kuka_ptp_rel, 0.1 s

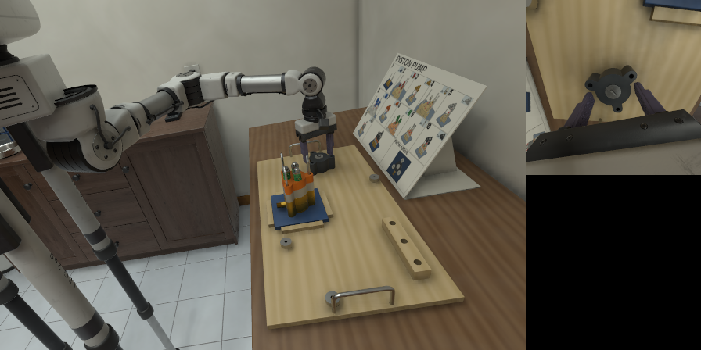R joints -48 90 93 90 90 87 51, 797 24 60, 0 0 -100, -100 7 0, 72. Torso joints 601. Base. Camera 377 -665 504, 27 81 -52, 90 -41 -17

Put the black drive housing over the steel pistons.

PTP_REL {A1 -0.20, A2 -0.50, A3 0.31, A4 0.09, A5 0.35, A6 -0.59, A7 0.04}
GRIP(48.0)
